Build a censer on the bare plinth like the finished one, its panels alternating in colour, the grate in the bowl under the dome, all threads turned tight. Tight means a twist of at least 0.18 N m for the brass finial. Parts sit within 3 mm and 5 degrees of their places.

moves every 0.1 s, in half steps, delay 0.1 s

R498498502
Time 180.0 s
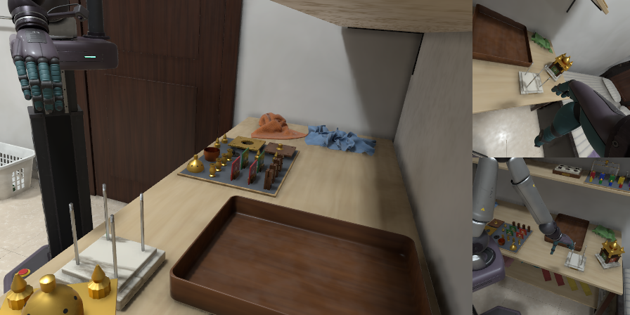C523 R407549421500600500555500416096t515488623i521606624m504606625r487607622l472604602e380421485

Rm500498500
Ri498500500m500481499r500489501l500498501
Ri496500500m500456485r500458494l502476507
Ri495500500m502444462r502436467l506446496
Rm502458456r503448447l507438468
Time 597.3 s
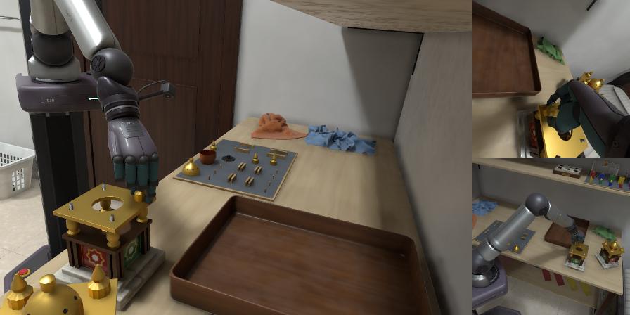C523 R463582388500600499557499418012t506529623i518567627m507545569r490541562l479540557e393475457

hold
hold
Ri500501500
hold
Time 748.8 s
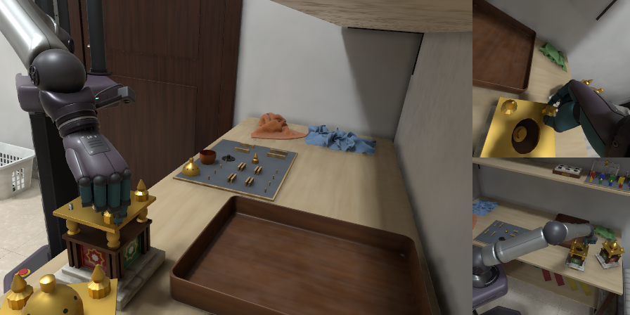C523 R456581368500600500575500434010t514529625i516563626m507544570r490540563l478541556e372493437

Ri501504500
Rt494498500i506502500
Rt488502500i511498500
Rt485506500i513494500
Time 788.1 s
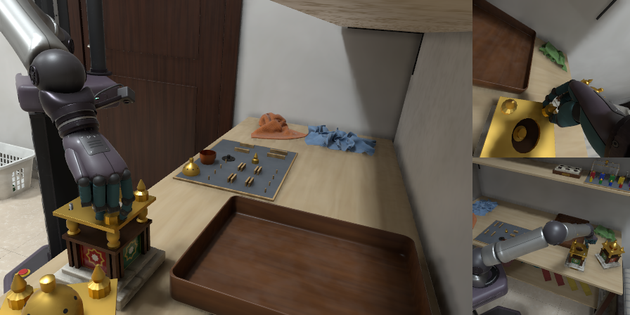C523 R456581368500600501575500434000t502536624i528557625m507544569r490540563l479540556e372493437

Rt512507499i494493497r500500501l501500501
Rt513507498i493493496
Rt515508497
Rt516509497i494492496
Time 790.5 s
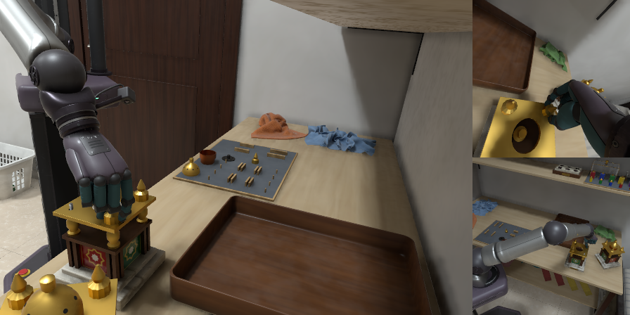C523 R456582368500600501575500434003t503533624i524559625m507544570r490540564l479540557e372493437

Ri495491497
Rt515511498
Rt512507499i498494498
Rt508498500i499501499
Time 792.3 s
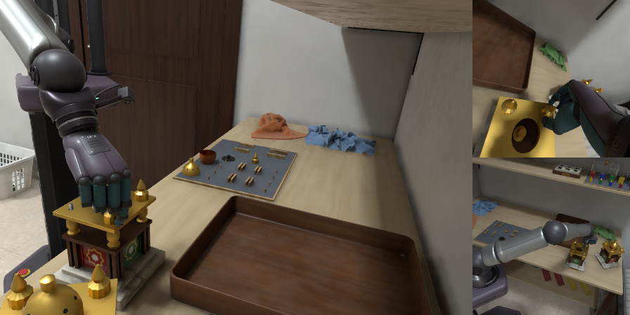C523 R456581368500600500575500434016t515525624i515569625m506544574r490540566l479539560e372493437

Rt500504500i500495500
hold
Rt500504500i500495500
Rt499504500i500495500
Rt499500500i500499500
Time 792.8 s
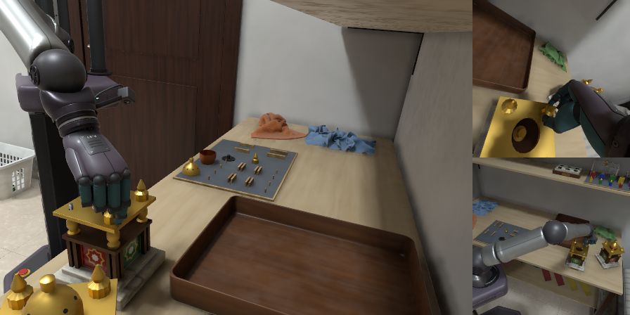C523 R456581368500600500575500434011t515528625i515565626m506544574r490540566l479539560e372493437

Rt500504499i501495499m500500499r500500499l500500499
Rt501509497i501491497m500500497r500500497l500500498
Rt501512497i501489497l501500497
Rt501511497i501489497m500500497r500500497
Rt501511497i502489497m500500497r500500497l501501497
Rm500500497r500500497
Rm500500497r500500497l500500498
Rm500500497r500500497l500500498
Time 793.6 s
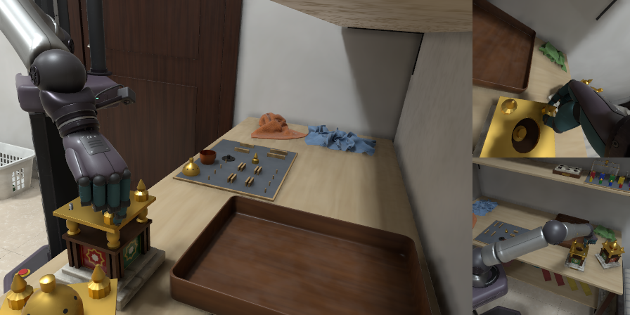C523 R456581368500600500575500434009t516530624i516563625m506544569r491540561l480540555e372493437

hold
Rt500511497m500500497r500501498l500501498
hold
Rm500500497r499501498
hold
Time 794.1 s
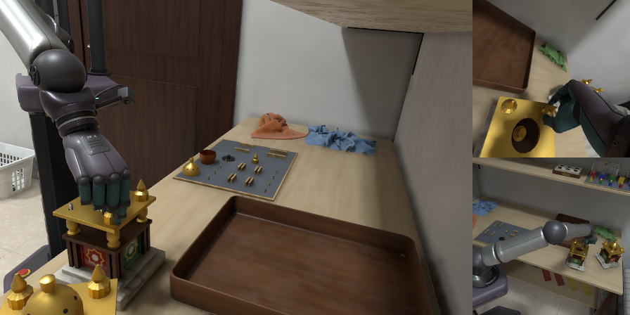C523 R456581368500600500575500433009t516530624i516563625m507544565r491540558l479540552e372493437

Rm500501498r499501499l500501499
hold
hold
Rr500502499l500501499
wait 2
Rt501507498i501493498m500500501r500499501l500499501
Rt500496500i500504500m500500502r500498502l500499502
Rt499495500i501505500m500500503r500498503l501499503
Rt494497500i506503500r500499503
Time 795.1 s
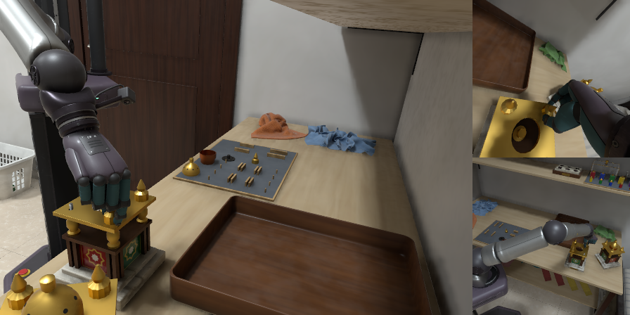C523 R456581368500600500575500433011t516529624i516564625m507545563r490542557l478541552e372493437

Rt488501500i511499500m500500502l501500502
Rt485506500i513494500m500500502r500500502
Rt489508500i510493500l500500501
Rt498509500i503491499m500500502l500500501
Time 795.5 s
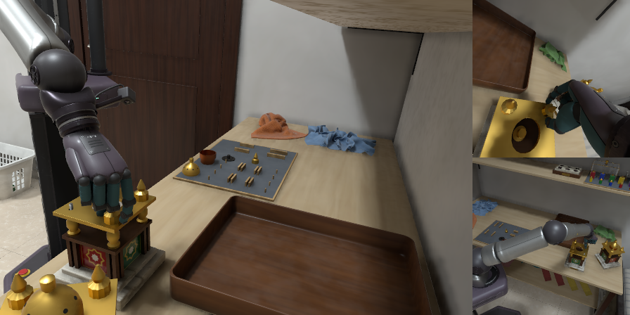C523 R456581368500600500575500434013t505527624i526565626m507545566r490541560l479541554e372493437

Rt506511499i496489498r500500501
Rt510513498i493487496
Rt511508499i494491497r500500501l501500501
hold
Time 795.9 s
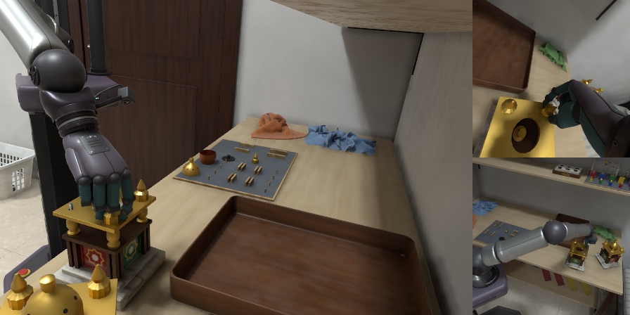C523 R456581368500600500575500434002t503535624i528558625m507545568r490541562l479541556e372493437

Rt511507499i494492497m500500501r500500501
Rt512508498i494492496
Rt513508497i494492496
Rt514509497i494491496
Rt515510497i494491497
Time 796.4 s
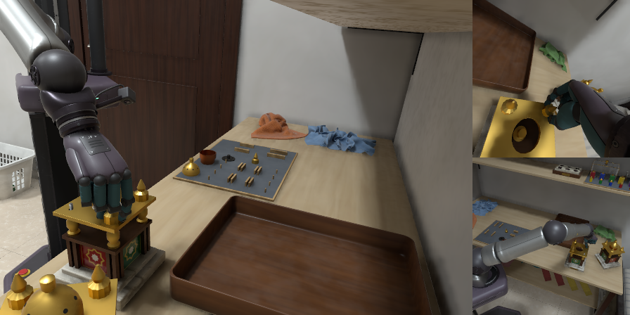C523 R456582368500600500575500434004t504533623i523560625m507545569r490541562l479541556e372493437

Ri495490497
Rt515511497
Rt510497500i496503500
Rt508494501i497505500
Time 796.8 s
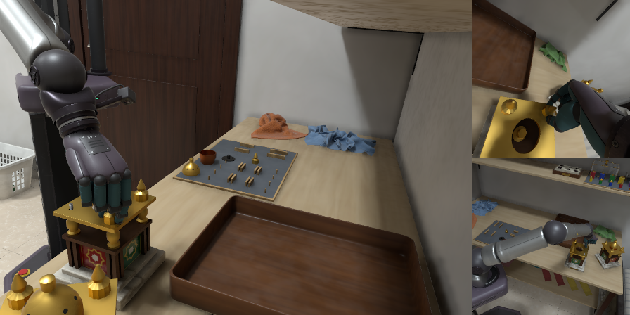C523 R456581367500600500575500434006t509532624i517562626m507545569r490541562l479541556e372493437

Rt505492501i498506500
Rt499496500i503504500
Rt490500500i509500500
Rt485505500i514496500
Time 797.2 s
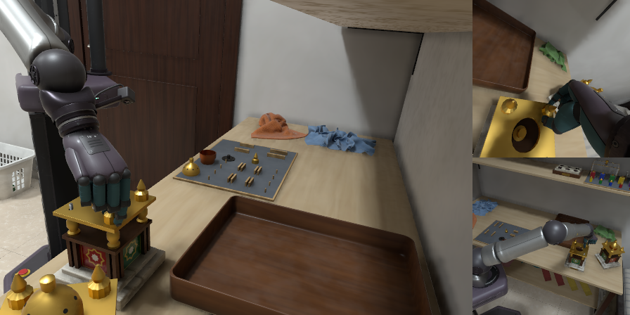C523 R456581368500600500575500434016t515525624i517567626m507545569r490541562l479541556e372493437

Rt486507500i514493500
Rt493508499i507492499
Rt503510499i499490498
Rt509513499i493488497
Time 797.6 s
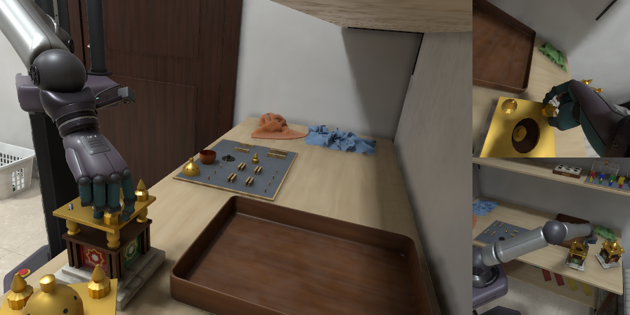C523 R456581368500600500575500434005t500533624i531560625m507545569r490541562l479541556e372493437

Rt511509500
Rt510508499i494491497
Rt511508499i495491497
Rt511508498i494491496
Rt513508497i494492496
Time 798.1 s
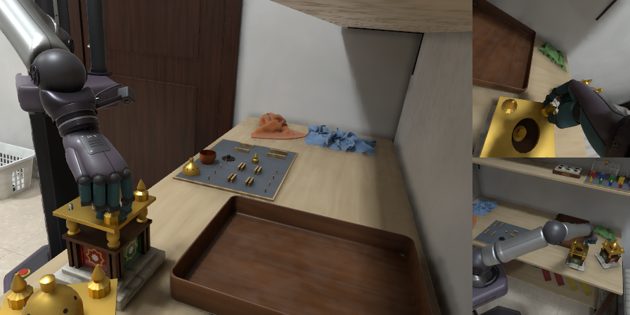C523 R456581368500600500575500434002t503534624i527558626m507545569r490541562l479541556e372493437

Ri493491496
Rt515509497i494491496
Rt515510497i495490496
Ri496490496
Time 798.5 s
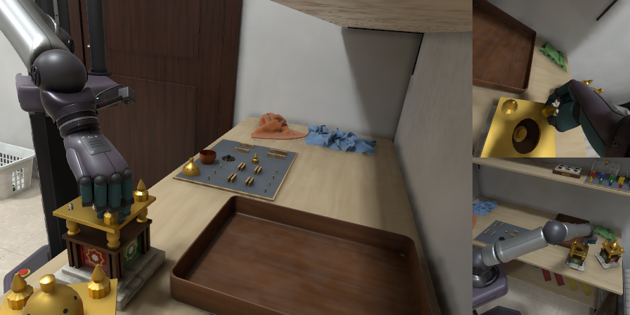C523 R456582368500600500575500434006t504532623i520561625m507545569r490541562l479541556e372493437

Rt512511498i497490497
Rt512506499i498494498
Rt513498501i498503500
Rt510493500i498507500
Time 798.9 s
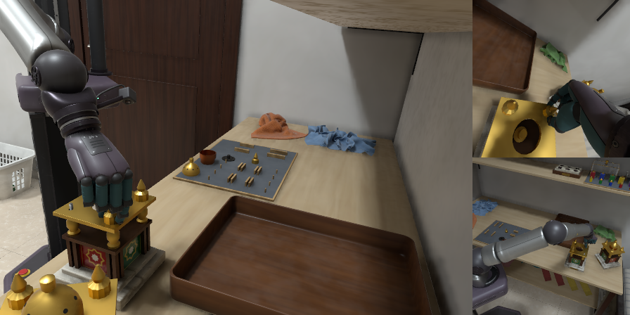C523 R456581367500600500575500434007t509532624i516562625m507545569r490541562l479541556e372493437

Rt506494500
hold
Rt499499500i500501500
Ri501500500
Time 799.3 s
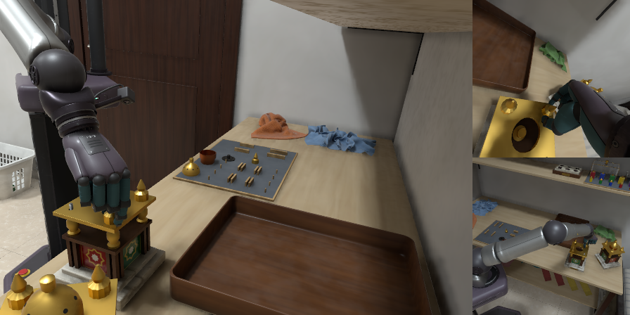C523 R456581368500600500575500434016t517525624i515568625m507545569r490541562l479541556e372493437

Rt500501500i500501500
Rt499500501m500500502r500500502l500499501
Rl500498503
Rt499499501r500500502
R498484502m500500502r500500502l500500502
R498462502t500499500l500500501
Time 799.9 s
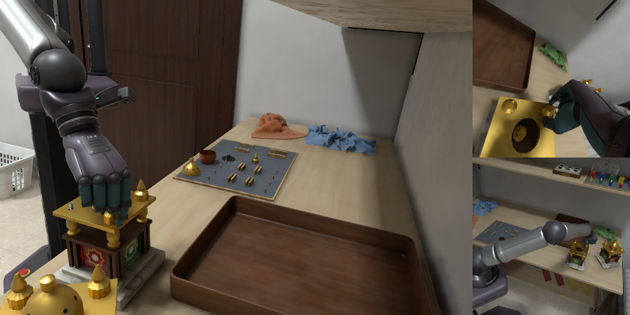C523 R456581368500600500575500434017t515525625i515569625m507545571r490540565l479539559e372493437

R505434518
R514412540500496500500m499499501
R528406571500494500500i500501500
R540412597500490500500m500499501
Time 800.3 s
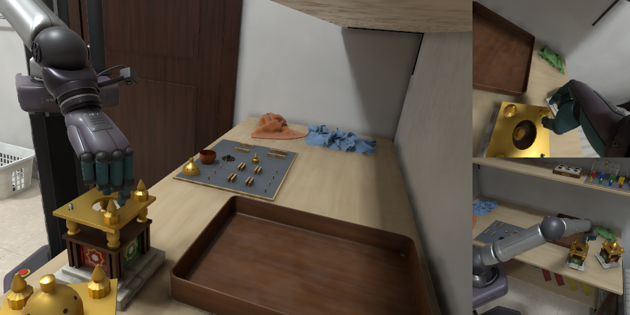C523 R458569373500600500576500435018t515524625i515569625m506544573r490540566l479539559e371485441

R547424614500490500500t500499500m500499501e505430552
R550432622500488500500
R550440624500488500500i500501500m500500501
R553444628502488500500
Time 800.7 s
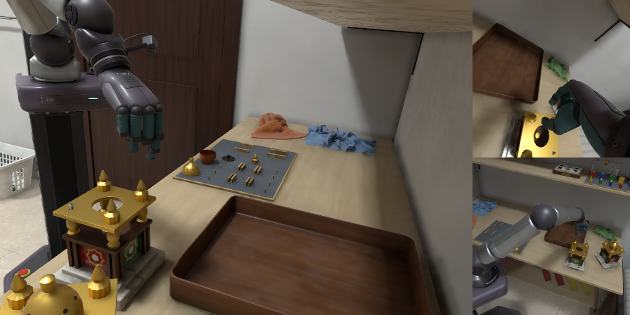C523 R466557392500600499580500439019t515523625i515570625m506543574r490540566l479539559e372473451

R553450632502488500500t500499500i500501500
R553456632500488500500
R554464634500488500500t500498500i500501500
R554470634500488500500t500499500
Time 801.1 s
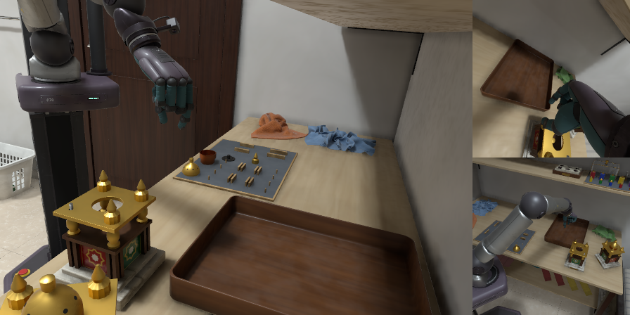C523 R475550413500600499583500445020t515522625i515571625m506544574r490540566l479539559e376464461

R554478636502486500500t500498500i500502500
R554484636500486500500t500499500i500501500e529476544
R554492638500486500500t500499500i500501500
R554498638500484500500t500499500
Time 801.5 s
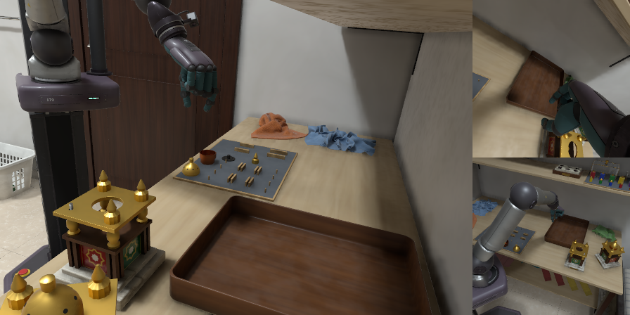C523 R483547432500600499587500451022t515521625i515573626m506544574r490540566l479539559e379460468

R554508638502478500500
R554514636502468500500
R554524634502460500500
R553532632500456500500
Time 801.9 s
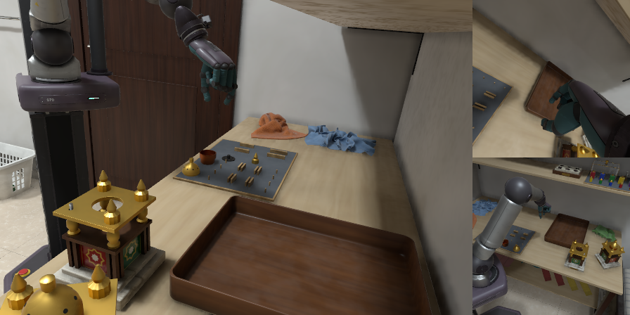C523 R494549458500600500594500466023t515520625i515573626m506544574r490540566l479539559e387459473

R551540630500454500500
R551548630500456500500
R551554628500456498500e564544483
R548560624502456498500e570552484
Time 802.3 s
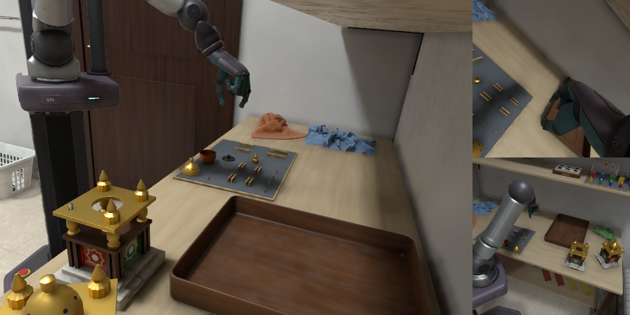C523 R503557479499600499600500491023t515520625i515573626m506544574r490540566l479539559e397464472

R548566620502458498500e575558485
R547570618502458500500
R545576617500460500500
R543582613500460500500
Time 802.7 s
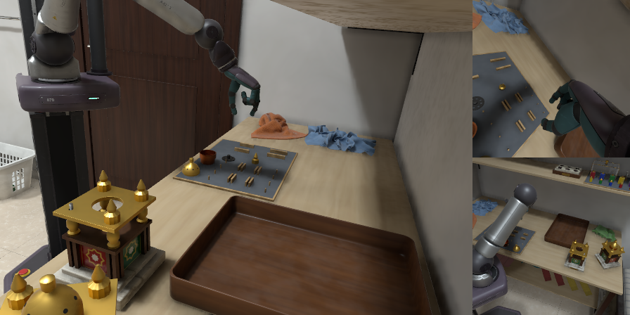C523 R510567496500600500599500512023t515520625i515573626m506544574r490540566l479539559e406471470

R542588609500460498500
R542590607500462498500
R541592605500462498500
R541592605500462498500
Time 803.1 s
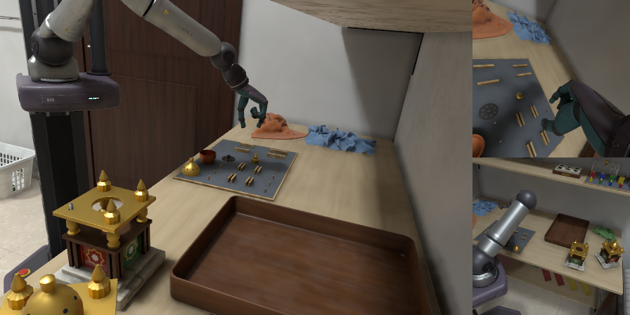C523 R518582514500600500594501534023t515520625i515573626m506544574r490540566l479539559e420484471

R536592596502464500500
R530588585502470500500
R521580560500478500500e545594516
R511566535500488498500
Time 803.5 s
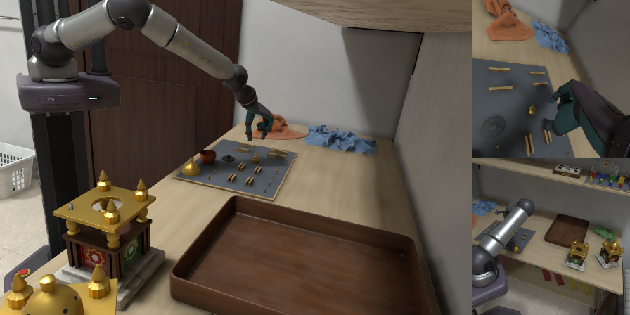C523 R524598531499600500585501553023t515520625i515573626m506544574r490540566l479539559e434506475

R504548514
hold
hold
hold
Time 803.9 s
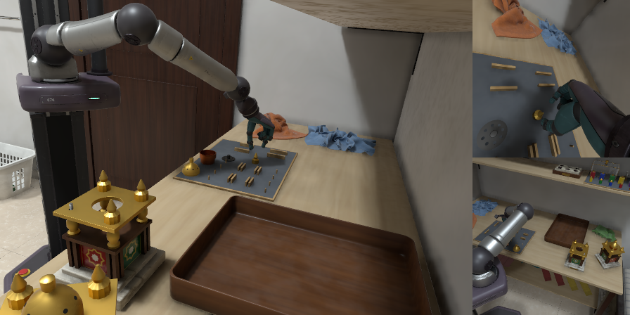C523 R525605533500600500584500555023t515520625i515573626m506544574r490540566l479539559e436511475

hold
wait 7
R496510499
R494522499
R494534499
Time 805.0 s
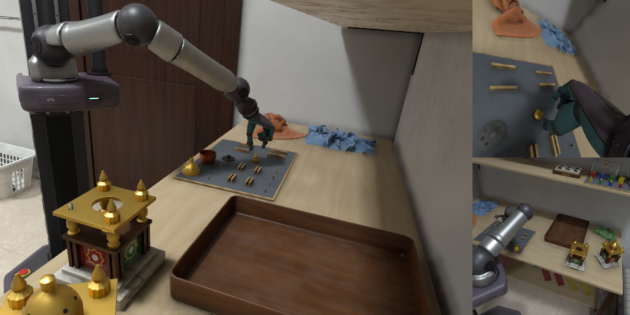C523 R525605533500600500584500555023t515520625i515573626m506544574r490540566l479539559e436511475

R496538499
R498538498
R498538500
R496538501
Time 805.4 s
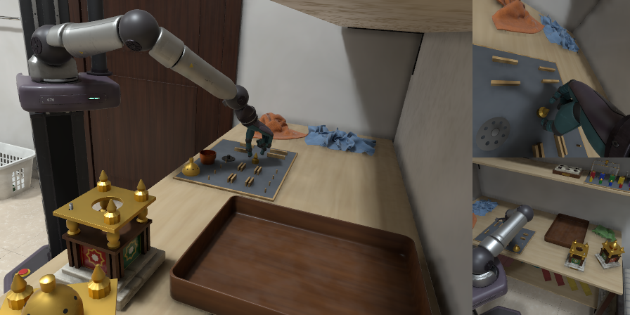C523 R525613532500600500584500555023t515520625i515573626m506544574r490540566l479539559e438515476

R496534503
R496524501
hold
hold
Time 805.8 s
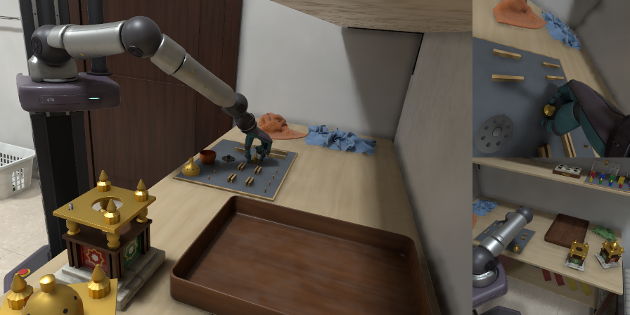C523 R525618532500600500584500555023t515520625i515573626m506544574r490540566l479539559e439518477

hold
Rt500506500i500495500
hold
Rt500506500i500495500
Rt500505500i500494500
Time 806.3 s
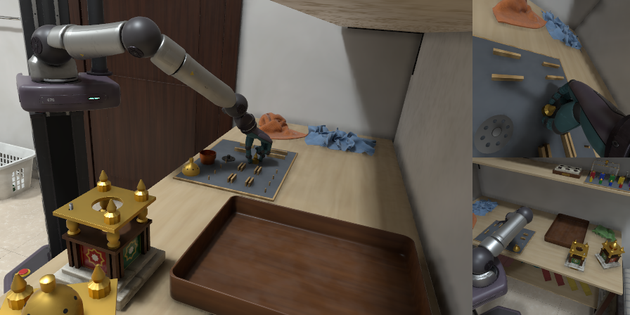C523 R525618532500600500584500555015t515526625i515569626m506544574r490540566l479539559e439518477

Rt500505500i500494500
Rt500505500i500494500
Rt500501499i500498499
Rt501505498i501494498m500500499r500500499l500500499
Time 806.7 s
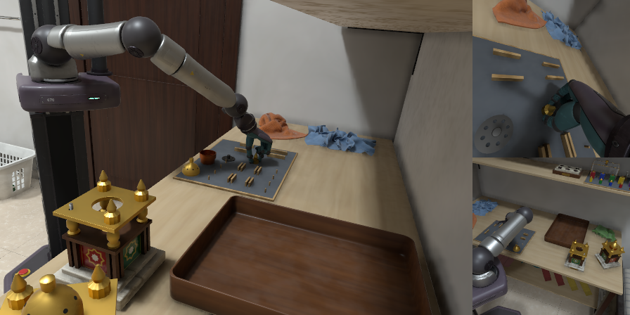C523 R525618532500600500584500555011t515529625i515565626m506544574r490540566l479539559e439518477

Rt501510497i502490497m500500497r500500497l500500497
Rt501512497i502489497l501500497
Ri501489497m500500497r500500497
Rm500500497r500500497l501501498
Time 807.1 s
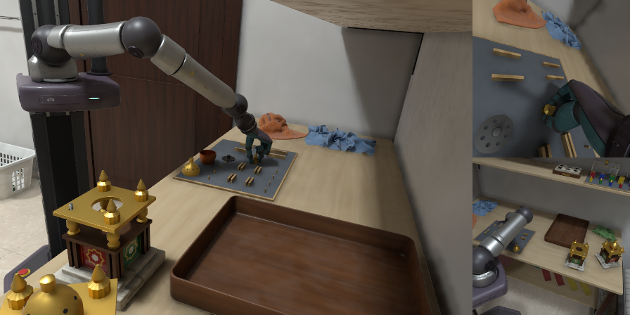C523 R525618532500600500584500555009t515529624i516564625m506544572r490540563l479539557e439518477

R498490500m500500497l501501498
R498474500m500500497r500500497l500500498
R498460500m500500497r500500497l500500498
R498454500
